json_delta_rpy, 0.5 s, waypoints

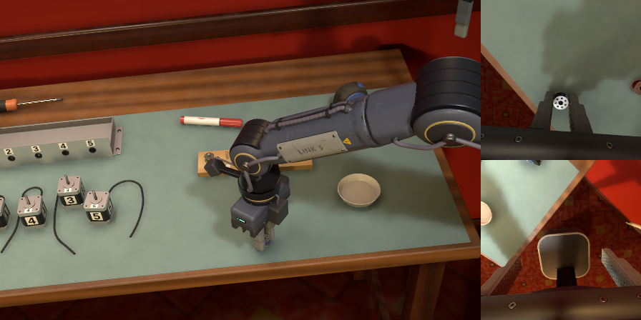R 446 -2 278, 0 0 -100, 0 -100 0, 110. L 567 465 19, 0 0 -100, 10 -99 0, 20. Camera 70 999 940, 50 -50 -70, -75 -65 -7

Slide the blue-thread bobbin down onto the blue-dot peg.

{"right": {"position": {"x": -0.4, "y": 0.0, "z": 0.3}, "rotation": {"roll": 0.1, "pitch": -0.1, "yaw": 0.0}}, "left": {"position": {"x": 24.3, "y": -42.1, "z": 51.1}, "rotation": {"roll": 0.0, "pitch": 0.0, "yaw": -0.1}, "grip": 0.15}}
